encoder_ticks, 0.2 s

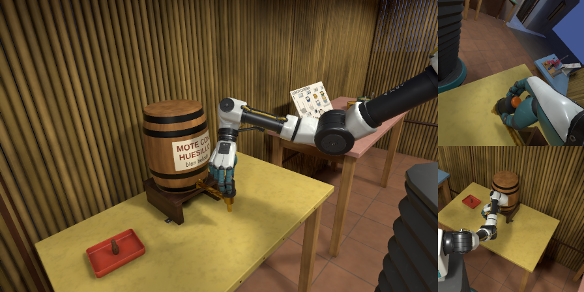R joints 38 24 64 57 -103 -84, 516 -329 182, 0 0 -100, 13 99 0, 36, tips 15 21 124, 24 72 125, 6 72 125, -10 40 66, -21 39 59. Torso joints 456. Base. Camera 414 359 621, 17 -90 -40, -99 -16 -5
2483,2321,2780,2696,878,1096,36,15,21,124,24,72,125,6,72,125,-10,40,66,-21,39,59,456,0,0,2048

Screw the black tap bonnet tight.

2474,2324,2794,2702,886,1116,18,17,42,118,23,64,123,6,65,122,-10,40,63,-21,39,57,456,0,0,2048
